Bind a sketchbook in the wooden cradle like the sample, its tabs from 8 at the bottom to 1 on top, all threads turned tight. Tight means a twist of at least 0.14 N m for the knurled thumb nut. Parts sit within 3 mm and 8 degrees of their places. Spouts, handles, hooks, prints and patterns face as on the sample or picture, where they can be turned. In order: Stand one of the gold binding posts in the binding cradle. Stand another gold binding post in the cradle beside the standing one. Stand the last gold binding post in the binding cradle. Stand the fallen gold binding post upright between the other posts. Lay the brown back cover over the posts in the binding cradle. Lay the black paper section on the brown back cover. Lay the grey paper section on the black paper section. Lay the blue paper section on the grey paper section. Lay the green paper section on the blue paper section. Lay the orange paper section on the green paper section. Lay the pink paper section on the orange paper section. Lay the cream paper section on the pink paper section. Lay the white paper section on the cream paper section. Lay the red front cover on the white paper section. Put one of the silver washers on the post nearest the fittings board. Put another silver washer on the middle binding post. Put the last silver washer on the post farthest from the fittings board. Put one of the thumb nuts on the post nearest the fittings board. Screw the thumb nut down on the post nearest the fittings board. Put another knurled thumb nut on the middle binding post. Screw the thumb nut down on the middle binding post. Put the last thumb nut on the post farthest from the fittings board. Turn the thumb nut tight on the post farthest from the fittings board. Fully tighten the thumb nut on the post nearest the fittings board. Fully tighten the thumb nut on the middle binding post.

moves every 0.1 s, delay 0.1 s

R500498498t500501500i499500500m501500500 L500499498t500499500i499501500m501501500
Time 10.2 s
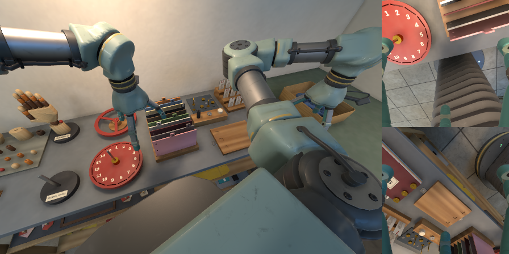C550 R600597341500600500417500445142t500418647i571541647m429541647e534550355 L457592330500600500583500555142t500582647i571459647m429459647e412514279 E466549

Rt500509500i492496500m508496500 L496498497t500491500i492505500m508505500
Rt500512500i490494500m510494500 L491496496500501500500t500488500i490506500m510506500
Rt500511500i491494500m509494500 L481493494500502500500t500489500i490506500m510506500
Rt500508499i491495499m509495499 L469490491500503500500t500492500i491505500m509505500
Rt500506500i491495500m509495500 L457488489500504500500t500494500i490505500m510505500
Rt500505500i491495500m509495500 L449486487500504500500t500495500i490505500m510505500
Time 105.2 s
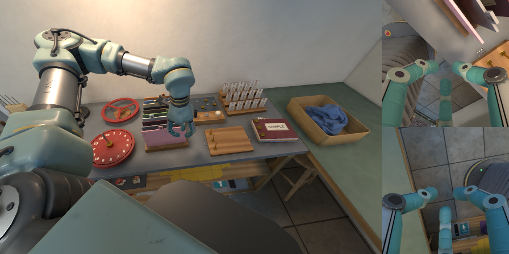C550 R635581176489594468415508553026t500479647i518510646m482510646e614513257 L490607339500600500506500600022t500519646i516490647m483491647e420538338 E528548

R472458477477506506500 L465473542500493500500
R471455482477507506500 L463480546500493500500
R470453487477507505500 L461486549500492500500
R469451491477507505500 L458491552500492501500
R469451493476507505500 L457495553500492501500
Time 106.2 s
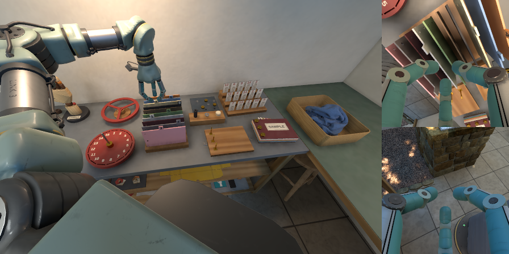C550 R609540167466551421424534555026t500479647i518510646m482510646e607534274 L460598377501600500486500599022t500519646i516490647m483491647e407536331 E528548

R468450515477508504500 L495522505
R468451517477508503500 L499528501
R468451519477508503500 L500524499
R468452522477508503500 L501514498
R468453526477508503500
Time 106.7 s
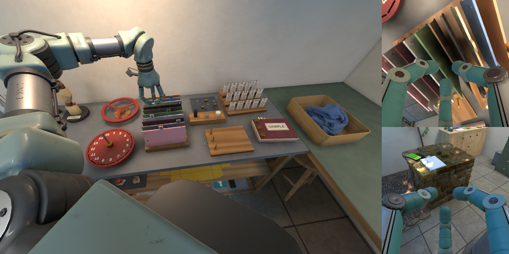C550 R595518175455522413428549549026t500479647i518510646m482510646e604546278 L459607379500600500485500599022t500519646i516490647m483491647e407540331 E528548

R468455531476508503500
R468457536476508503500 L500499498
R468458540476509503500
R468459542476509503500
R468462544477509503500
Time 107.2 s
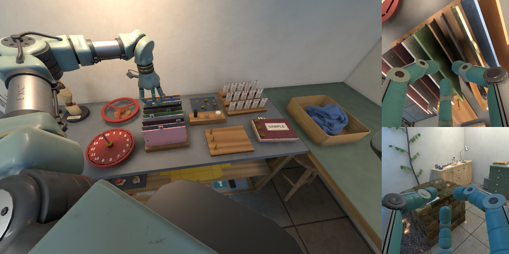C550 R582500189446493416431561539026t500479647i518510646m482510646e603557279 L459608379500600500485500599022t500519646i516490647m483491647e407540331 E528548

R469466546477508502500
R470469550477508502500
R471472553477508503500
R472474555478509503500
R473477556478509503500
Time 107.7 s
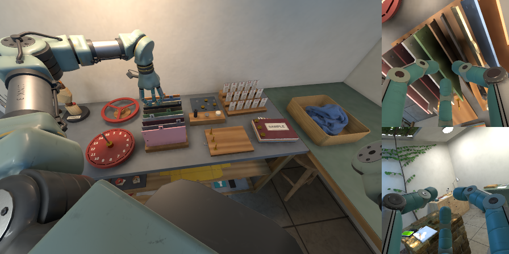C550 R569486211438464430432569525026t500479647i518510646m482510646e603569278 L459608379500600500485500599022t500519646i516490647m483491647e407540331 E528548

R474480557478509503500
R476484558478509504500
R477488559479508504500
R478491560479508504500
R479494561480509503500
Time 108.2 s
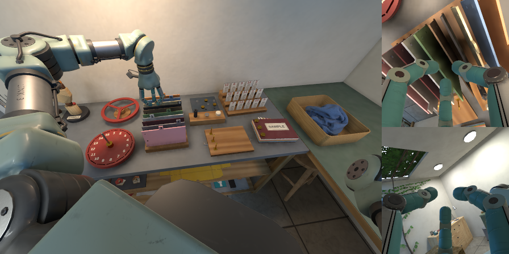C550 R557477240433441455430571509026t500479647i518510646m482510646e603581274 L459608379500600500485500599022t500519646i516490647m483491647e407540331 E528548

R480496561480509503500
R483500562480509504500
R484503562481510504500
R486507563481510505500
R486510562481510505500
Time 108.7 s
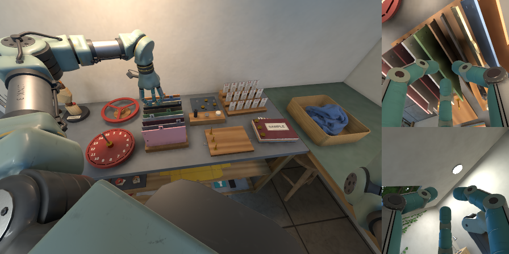C550 R550477265433429480427569499026t500479647i518510646m482510646e604586270 L459608379500600500485500599022t500519646i516490647m483491647e407540331 E528548

R488513562482510505500
R489515562482511504500
R491519561483511504500
R493522560483512505500
R495526559484512505500
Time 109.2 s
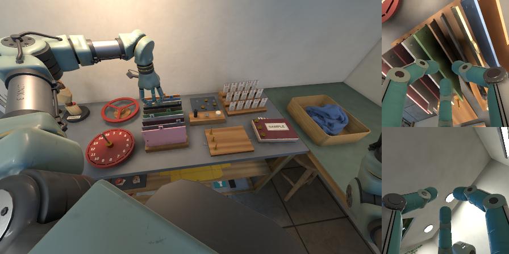C550 R545484296438422512421561493026t500479647i518510646m482510646e606591266 L459608379500600500485500599022t500519646i516490647m483491647e407540331 E528548

R497528558485513505500
R498531557485513504500
R500533556486514504500
R502536553487514504500
R504539551487515504500
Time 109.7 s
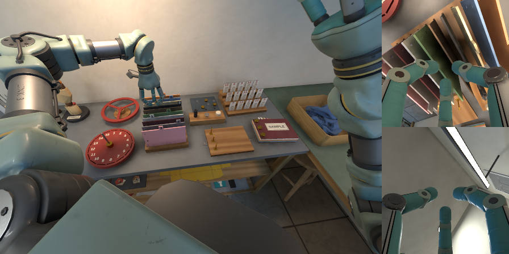C550 R544496319447423537417555496026t500479647i518510646m482510646e607593264 L459608379500600500485500599022t500519646i516490647m483491647e407540331 E528548

R505542549488515504500
R507545547489516504500
R508548544490516503500
R510549541491517502500
R511552537492518501500
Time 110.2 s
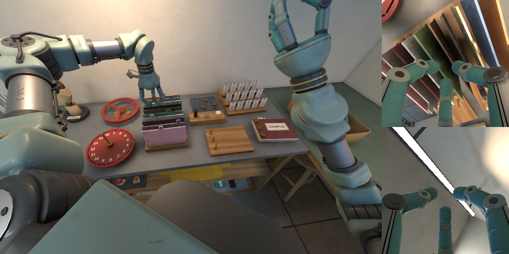C550 R548518343464429561414551508026t500479647i518510646m482510646e603601262 L459608379500600500485500599022t500519646i516490647m483491647e407540331 E528548

R513554534493519500500
R514557530495519499500e465538491
R515559526497519498500e456542488
R514558520498518497500e460538486
R512556514499517496500e477525486
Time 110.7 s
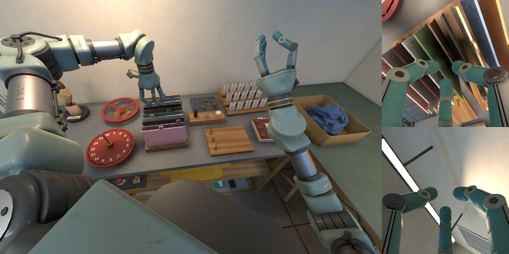C550 R554540356480434572419552526026t500479647i518510646m482510646e592613259 L459608379500600500485500599022t500519646i516490647m483491647e407540331 E528548

R511553508501516494500
R510556502503516492500
R509560496506516489500
R505562489508514486500
R501562483510512484500
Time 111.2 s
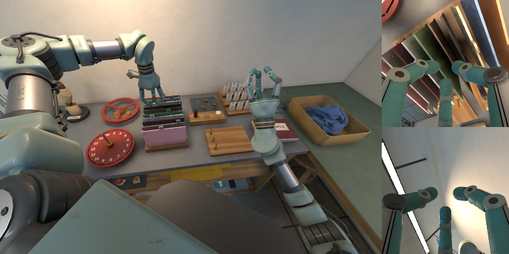C550 R559568358491433573436560548026t500479647i518510646m482510646e589622251 L459608379500600500485500599022t500519646i516490647m483491647e407540331 E528548

R496561477510508482500
R492560471511505480500
R488557467511501480500
R486555465511498480500
R485549465510496481500
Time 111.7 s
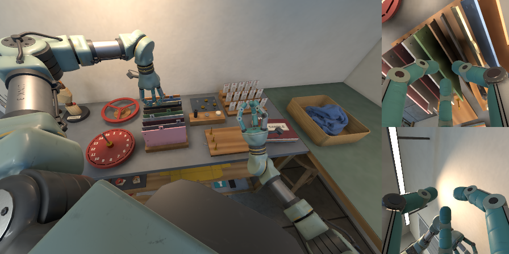C550 R555591348479427565456566561026t500479647i518510646m482510646e592624245 L459608379500600500485500599022t500519646i516490647m483491647e407540331 E528548

R486541468508496483500
R489530475506496488500
R492519483504497492500
R496510491
hold
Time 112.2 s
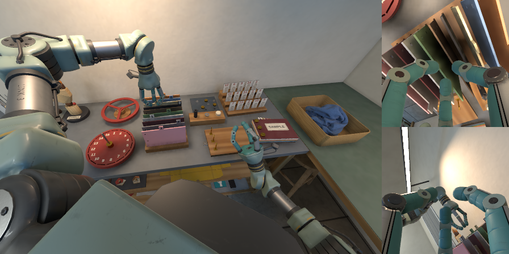C550 R550606337461427556466568565026t500479647i518510646m482510646e593625241 L459608379500600500485500599022t500519646i516490647m483491647e407540331 E528548

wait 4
L501498498
R502497498 L502498498
hold
L502498498
hold
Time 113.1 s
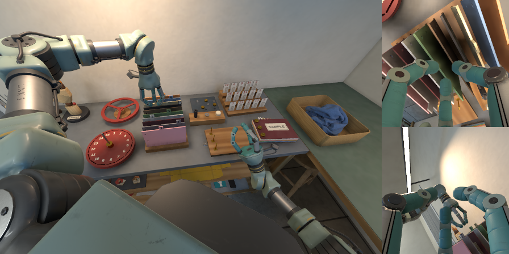C550 R550607337460427555466568565026t500479647i518510646m482510646e594625241 L460608379500600500485500599022t500519646i516490647m483491647e407540331 E528548

hold
hold
L500505499t500498500i499501500m501500500
L501513500t500494498i492505496m508504496
L501521501t500498500i497502500m503501500
L502525501t500495498i492505496m508505496
